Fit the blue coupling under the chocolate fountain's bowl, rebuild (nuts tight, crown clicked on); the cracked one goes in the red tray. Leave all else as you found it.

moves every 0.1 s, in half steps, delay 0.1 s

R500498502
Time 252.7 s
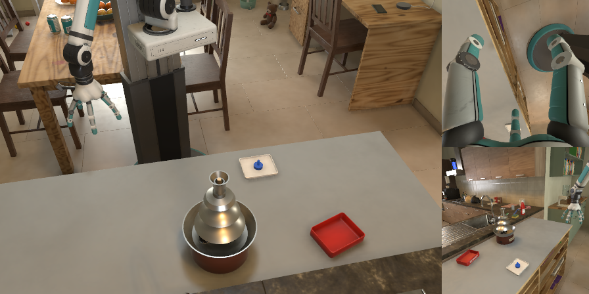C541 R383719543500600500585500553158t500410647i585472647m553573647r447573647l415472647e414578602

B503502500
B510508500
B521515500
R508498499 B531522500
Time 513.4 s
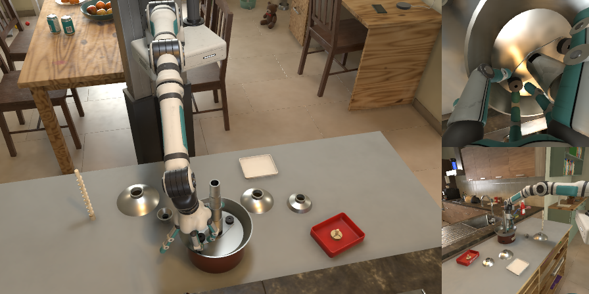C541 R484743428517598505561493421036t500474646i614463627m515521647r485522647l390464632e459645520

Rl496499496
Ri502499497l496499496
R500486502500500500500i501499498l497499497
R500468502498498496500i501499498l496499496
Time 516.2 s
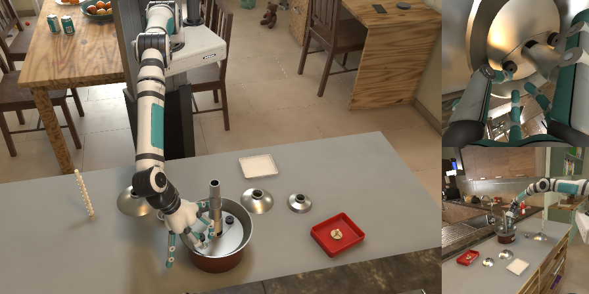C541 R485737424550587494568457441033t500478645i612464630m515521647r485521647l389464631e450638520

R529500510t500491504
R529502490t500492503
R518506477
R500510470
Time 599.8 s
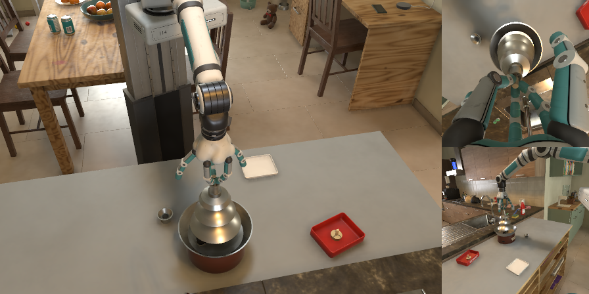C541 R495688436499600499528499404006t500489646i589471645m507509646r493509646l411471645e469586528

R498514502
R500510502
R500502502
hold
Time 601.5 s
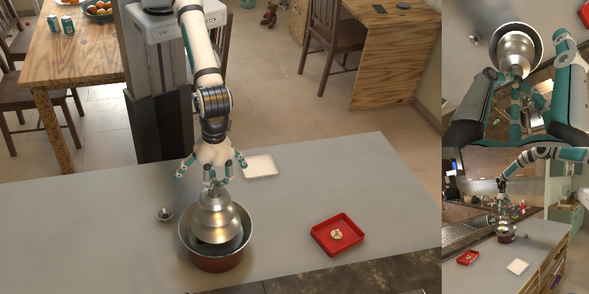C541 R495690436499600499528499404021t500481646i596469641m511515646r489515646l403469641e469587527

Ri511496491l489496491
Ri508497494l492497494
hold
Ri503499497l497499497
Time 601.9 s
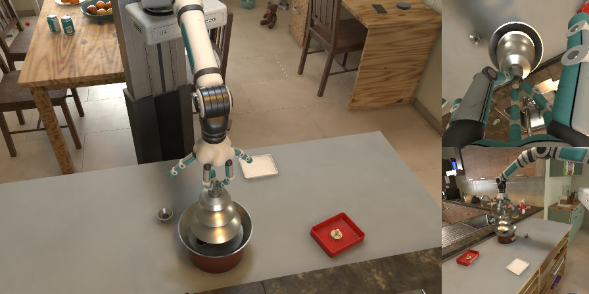C541 R495690436499600499528499404024t500480646i611464631m512516647r488516647l389464631e469587527

Ri501500499
R498492502t500498500i501500499m501501500r499501500
R498466504
R491446507502502500500t500498500
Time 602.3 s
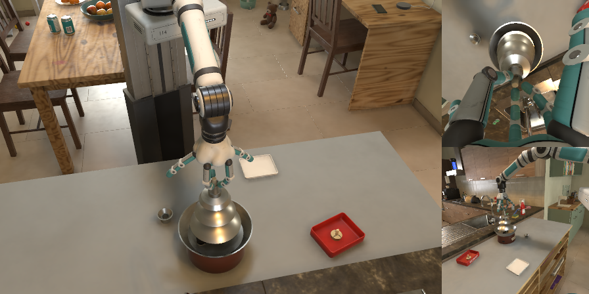C541 R495689436499600499528500404025t500479646i612464629m512517647r488517647l388464629e469587527

R470454520500510498500t500495500m503504500r498504500
R447484536500518498500t500492500m505506500r496506500
R434526543500522500500t500490500m507509500r494509500
R432562543500522500500t500489500m507510500r493510500
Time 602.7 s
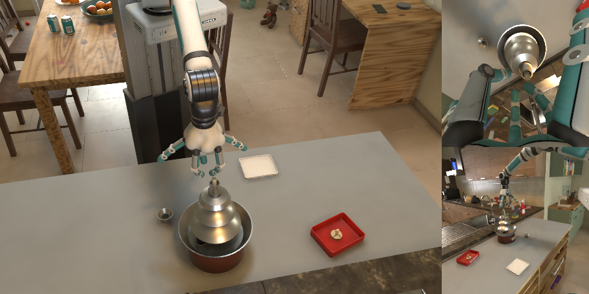C541 R488682441500600499519499402036t500473646i613463629m515521646r485521647l388463629e465577531

R433578541502522500500t500489500m507510500r493510500
R435578541500522500500t500491500m506508500r494508500
R432578543500522500500
R434578545500522500500
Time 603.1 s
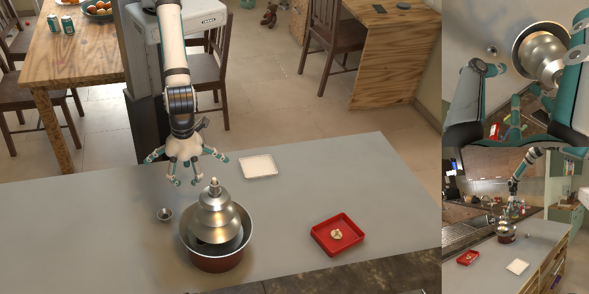C541 R474700450500600500502500400062t500461646i613463629m523531647r477531647l388463629e460575531

R439580541500522500500
R443584538500520500500
R447590534500516500500
R453594530500514500500
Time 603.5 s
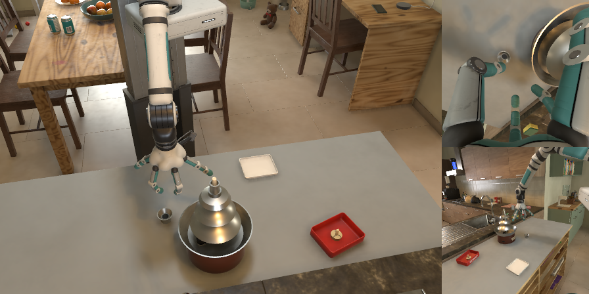C541 R460718459500600500486500401065t500459646i613463629m524533647r476533647l388463629e454579528

R464598527500512500500
R470600520500510500500
R479600514498508500500
R487594509
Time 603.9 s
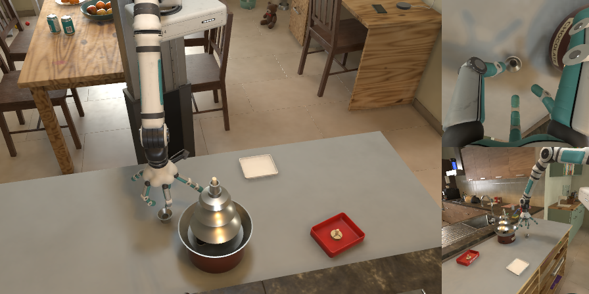C541 R453740464500600501478501403065t500459646i613463629m524533647r476533647l388463629e450592522

R494576506
R498552504
R500524504
R500506504500502500500
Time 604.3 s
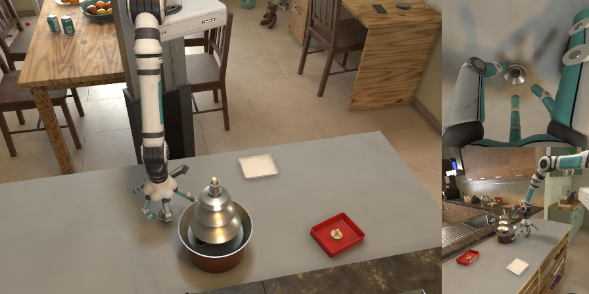C541 R452755465500600500477500403065t500459646i613463629m524533647r476533647l388463629e449606519

R500498502
R500498502500500500500
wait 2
R502496502
hold
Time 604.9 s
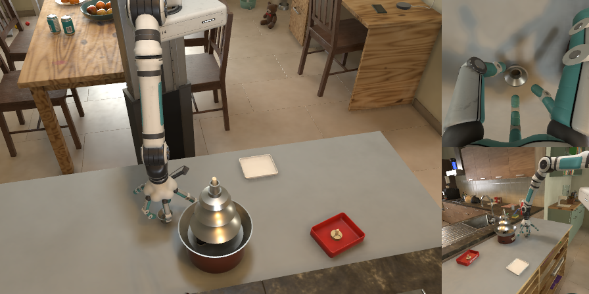C541 R452756465500600500476500403065t500459646i613463629m524533647r476533647l388463629e449607519

hold
R500502502
R500516502
R500530502
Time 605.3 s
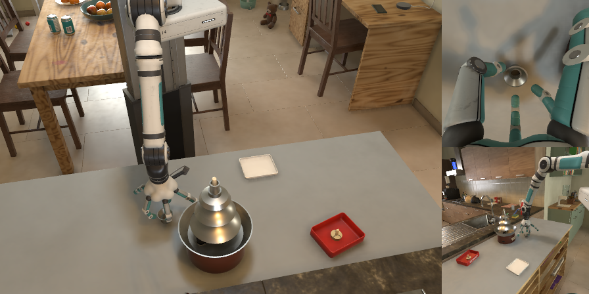C541 R452756465500600500476500403065t500459646i613463629m524533647r476533647l388463629e449607519

R500536502
R500534502
R500528502
R500518502
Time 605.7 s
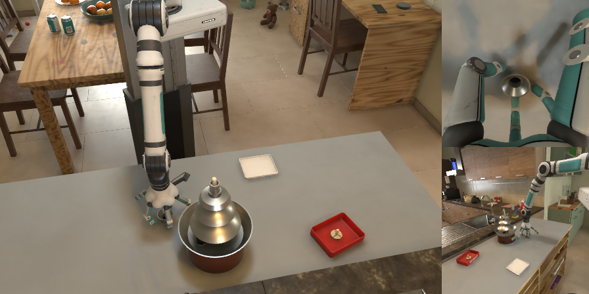C541 R452764465500600500476500403065t500459646i613463629m524533647r476533647l388463629e449614519

R500508502
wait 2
Rt500501500m499499500r501498500
Rt500505500m497496500r503495500
Rt500508500m495493500r505493500
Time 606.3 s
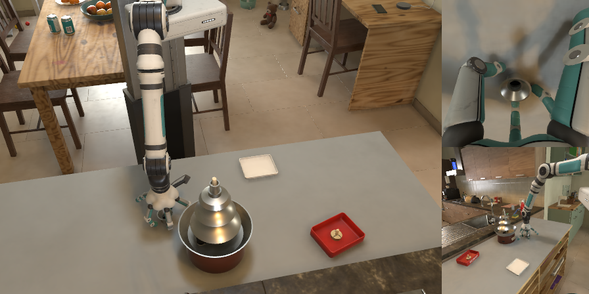C541 R452766465500600500476500403064t500460646i613463629m524533647r476532647l388463629e449617518

Rt500510500m494491500r507491500
Rt500511500m493490500r507491500
Rt500511500m493490500r507490500
Rt500509500r503496500
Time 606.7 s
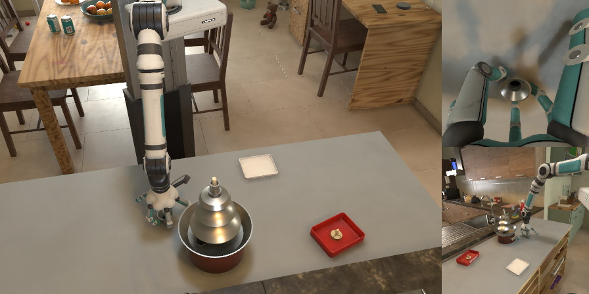C541 R452766465500600500476500403041t500472647i613463629m517523647r483523647l388463629e449617518

Rt500510496i498501502m494492496r506491496l501500501
Rt500522487i495502505m488484489r513482488l503501503
Rt500531477i494502505m482476480r519474479l505502504
Rt500530478i494502505m482476481l506502505
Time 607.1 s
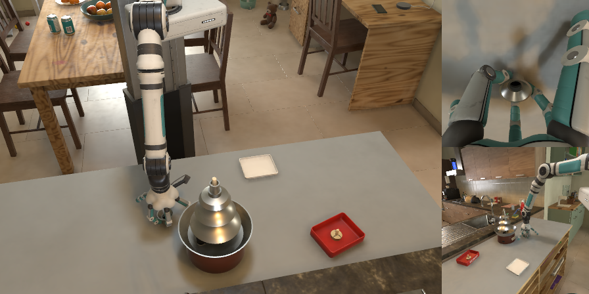C541 R452766465500600500476500403029t500478645i610464631m514518646r486518646l389464630e449617518

Rt500531478i494502505m481475480r520474479l506502505
Rt500531478i494502505m481474479r521474479l506502505
Rt500531477i494502504m481473478r521474478l506502504
Ri494502504m480473477r522473477l506502504
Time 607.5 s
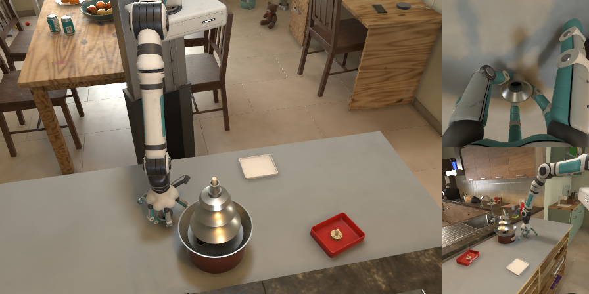C541 R452766465500600500476500403028t500480644i603467637m513518646r486518646l396466636e449617518

Rt500532475i495501503m479472476r522473476l506502504
R500488502i493502504l506502504
R500480502l506502504
R500472502r522473476l506502504
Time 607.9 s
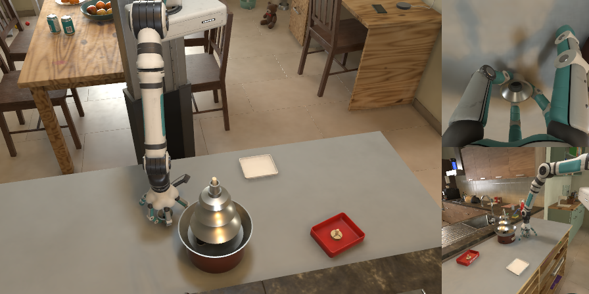C541 R452765465500600500476500403028t500480644i596469642m514518646r486518646l403469641e449616518

R500474504i496501502r523473476l506502503
R498482502l505502503
hold
R500498502t500532476i497501501
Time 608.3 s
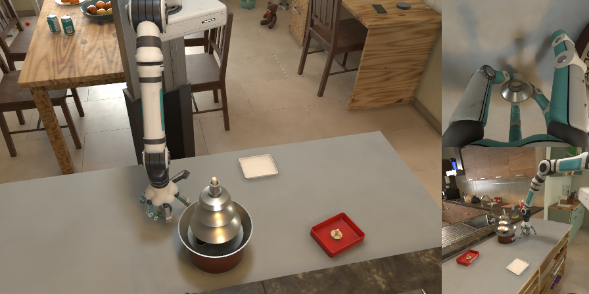C541 R452761465500600500476500403028t500480644i592470644m514518646r487518646l409470644e449611519

hold
R500492502
R500464502
R500432502m477473476
R500408500
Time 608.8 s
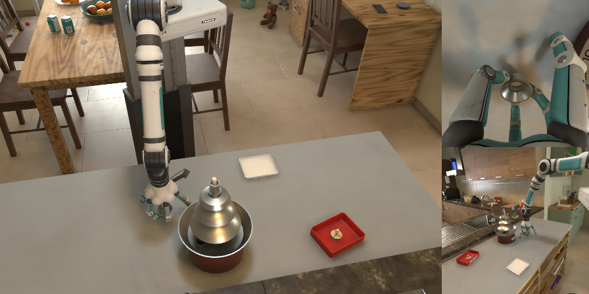C541 R452758465500600500476500403028t500480644i589471645m514518646r487518646l410471645e449608519

R502396500500498500500
R510392497500496500500
R517394493500494500500
R525396488498492500500
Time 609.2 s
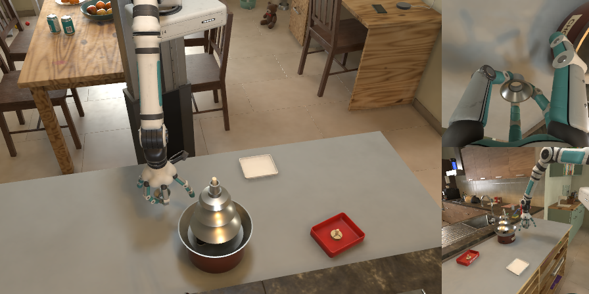C541 R453739464500600499477499403028t500480644i589471645m513519646r487518646l410471645e450590523

R532398480498488500500
R542404475496484500500m478472475r524473475
R548410472496482498500
R555416468496480498500
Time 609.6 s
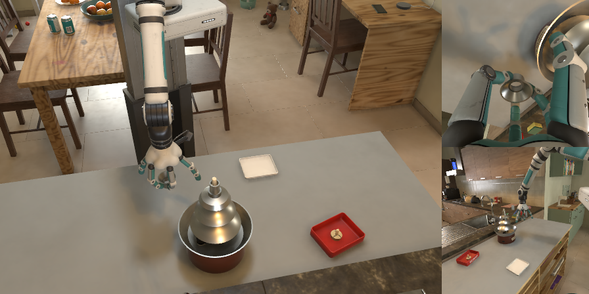C541 R460715459500600497486497401028t500480644i589471645m513519646r487518646l410471645e453576529

R561420465494478500500
R565424463494476500500
R567426459492476499500
R569430459492476499500
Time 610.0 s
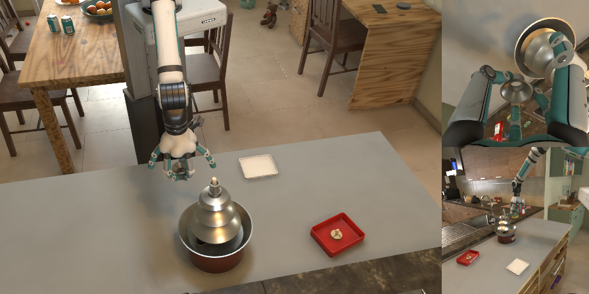C541 R471699452502600494500494400028t500480644i589471645m514518646r487518646l410471645e458570533

R569432459492474499500
R569434459492474499500
R565444461492476499500
R544490473496484500500
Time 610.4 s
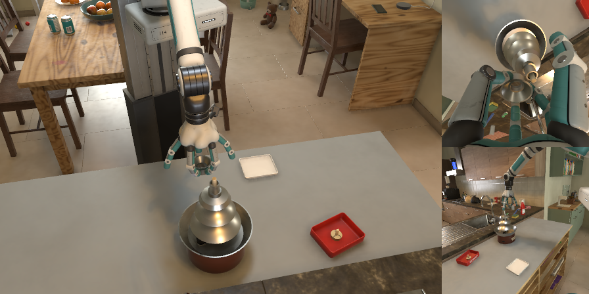C541 R487684443503599489520488403028t500480644i589471645m514518646r487518646l410471645e464569535

R521536490498492500500t500531477m476473474r524474475
R504548496
R498534500
R496518504
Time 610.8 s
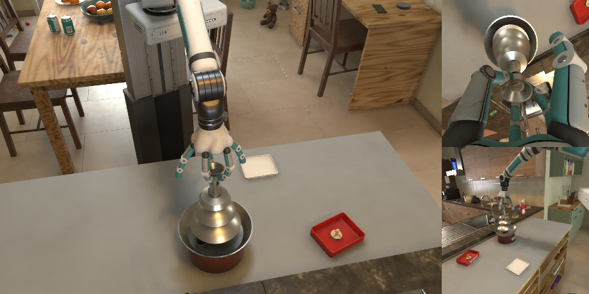C541 R495685437504599486530486406028t500480644i589471645m514518646r487518646l410471645e467575532

hold
hold
hold
hold
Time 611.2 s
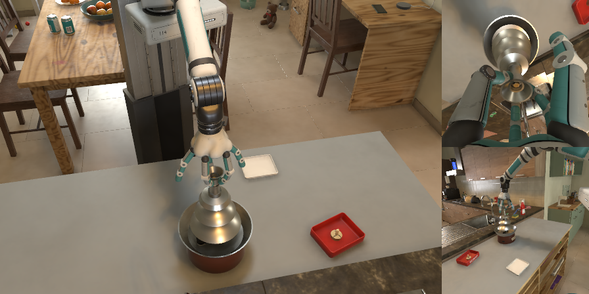C541 R495688437505599486529485406028t500480644i589471645m513519646r487518646l410471645e467576532

hold
hold
R498498502
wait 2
R498502502
R498504502
R498504502
R498504502
